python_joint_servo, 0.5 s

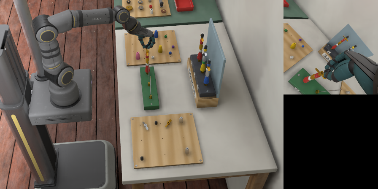R joints -46 -11 -28 112 -22 44 28, 456 88 197, -1 0 -100, 100 0 -1, 6, tips 12 30 105, 20 48 106, 5 49 106. Torso joints 491. Base. Camera 360 -1191 1286, 3 67 -74, 100 -8 -3
arm.servo_j([-0.800, -0.195, -0.490, 1.948, -0.376, 0.774, 0.482])
arm.gripper.move(0.006)
arm.move_thumb(0.012, 0.030, 0.105)
arm.move_index(0.020, 0.048, 0.106)
arm.move_middle(0.005, 0.049, 0.106)
torso.move(0.491)
base.move(0.000, 0.000, 0.000)

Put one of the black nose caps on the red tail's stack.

arm.servo_j([-0.799, -0.189, -0.493, 1.944, -0.369, 0.772, 0.475])
arm.gripper.move(0.000)
arm.move_thumb(0.013, 0.034, 0.104)
arm.move_index(0.020, 0.046, 0.105)
arm.move_middle(0.005, 0.047, 0.105)
